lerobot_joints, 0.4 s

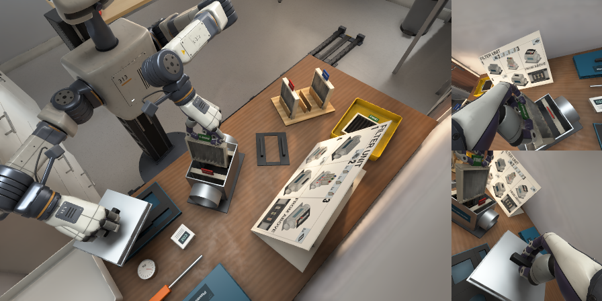R joints 78 75 -40 103 -88 92 -173, 490 -398 240, -1 1 -100, 94 34 0, 10, tips 15 33 124, 23 58 125, 5 58 125, -10 43 56, -22 42 51. L joints 119 5 -90 80 86 -92 96, 551 -88 259, -4 -18 -98, -95 -30 9, 21, tips 16 -22 106, 17 -71 108, 6 -45 63, -10 -43 56, -22 -41 51. Torso joints 560. Base. Camera 853 -306 809, -37 35 -86, 79 60 -9
{"right_j1.pos": 78.2, "right_j2.pos": 75.4, "right_j3.pos": -39.9, "right_j4.pos": 103.0, "right_j5.pos": -88.2, "right_j6.pos": 91.7, "right_j7.pos": -172.7, "right_grip.pos": 10, "right_thumb_x.pos": 15.2, "right_thumb_y.pos": 33.2, "right_thumb_z.pos": 124.1, "right_index_x.pos": 23.4, "right_index_y.pos": 57.9, "right_index_z.pos": 125.0, "right_middle_x.pos": 5.4, "right_middle_y.pos": 57.8, "right_middle_z.pos": 125.4, "right_ring_x.pos": -10.1, "right_ring_y.pos": 43.1, "right_ring_z.pos": 55.9, "right_little_x.pos": -21.9, "right_little_y.pos": 41.8, "right_little_z.pos": 50.6, "left_j1.pos": 119.5, "left_j2.pos": 4.6, "left_j3.pos": -90.0, "left_j4.pos": 79.8, "left_j5.pos": 86.3, "left_j6.pos": -91.6, "left_j7.pos": 95.6, "left_grip.pos": 21, "left_thumb_x.pos": 15.9, "left_thumb_y.pos": -22.1, "left_thumb_z.pos": 106.2, "left_index_x.pos": 16.7, "left_index_y.pos": -70.7, "left_index_z.pos": 108.2, "left_middle_x.pos": 6.3, "left_middle_y.pos": -44.8, "left_middle_z.pos": 62.8, "left_ring_x.pos": -10.4, "left_ring_y.pos": -42.7, "left_ring_z.pos": 55.7, "left_little_x.pos": -21.7, "left_little_y.pos": -41.3, "left_little_z.pos": 51.3, "t1.pos": 560.5, "forward.pos": 0.0, "left.pos": 0.0, "turn_left.pos": 0.0}

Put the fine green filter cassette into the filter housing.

{"right_j1.pos": 78.3, "right_j2.pos": 75.4, "right_j3.pos": -39.9, "right_j4.pos": 103.1, "right_j5.pos": -88.2, "right_j6.pos": 91.8, "right_j7.pos": -172.7, "right_grip.pos": 0, "right_thumb_x.pos": 15.8, "right_thumb_y.pos": 43.4, "right_thumb_z.pos": 121.1, "right_index_x.pos": 22.8, "right_index_y.pos": 52.1, "right_index_z.pos": 123.3, "right_middle_x.pos": 5.3, "right_middle_y.pos": 52.7, "right_middle_z.pos": 123.1, "right_ring_x.pos": -10.7, "right_ring_y.pos": 42.5, "right_ring_z.pos": 55.7, "right_little_x.pos": -21.3, "right_little_y.pos": 41.0, "right_little_z.pos": 51.3, "left_j1.pos": 119.5, "left_j2.pos": 4.7, "left_j3.pos": -90.0, "left_j4.pos": 79.9, "left_j5.pos": 86.3, "left_j6.pos": -91.6, "left_j7.pos": 95.7, "left_grip.pos": 18, "left_thumb_x.pos": 15.9, "left_thumb_y.pos": -24.0, "left_thumb_z.pos": 105.3, "left_index_x.pos": 17.7, "left_index_y.pos": -66.6, "left_index_z.pos": 107.2, "left_middle_x.pos": 6.3, "left_middle_y.pos": -43.8, "left_middle_z.pos": 66.0, "left_ring_x.pos": -10.4, "left_ring_y.pos": -41.7, "left_ring_z.pos": 58.8, "left_little_x.pos": -20.7, "left_little_y.pos": -40.3, "left_little_z.pos": 53.3, "t1.pos": 560.6, "forward.pos": 0.0, "left.pos": -0.1, "turn_left.pos": 0.0}
